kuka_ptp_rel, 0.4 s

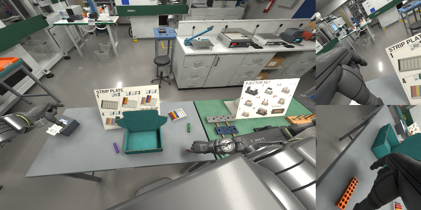R joints 0 90 -70 123 -62 -8 79, 236 -301 72, 26 -9 -96, 33 95 0, 61, tips 13 -11 103, 13 89 103, 5 37 62, -8 33 56, -18 33 50. L joints 114 83 -122 131 40 -44 78, 497 275 355, 29 -22 -93, -96 -7 -29, 59, tips 13 10 103, 13 -86 105, 5 -36 62, -9 -34 56, -18 -33 50. Torso joints 909. Base. Head -19 50. Camera 125 -25 725, 61 -21 -77, -33 -95 0

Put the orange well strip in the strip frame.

R: PTP_REL {A1 -2.29, A2 -7.33, A3 3.10, A4 -8.40, A5 -9.00, A6 2.54, A7 6.27}
R: GRIP(60.5)
L: GRIP(58.6)
